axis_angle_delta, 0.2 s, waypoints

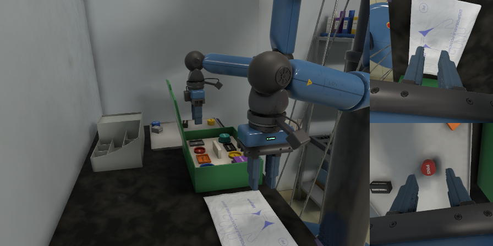R 400 -237 81, 0 1 -100, 1 100 1, 47. L 367 282 122, 0 0 -100, 100 -2 0, 26. Base. Camera 581 717 432, -13 -93 -35, -99 16 -5

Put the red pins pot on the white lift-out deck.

right position: 0.2 -0.6 -1.5; rotation: -0.09 -0.98 0.17 0.4
left position: 0.0 0.0 0.0
base: 0.0 0.0 0.0
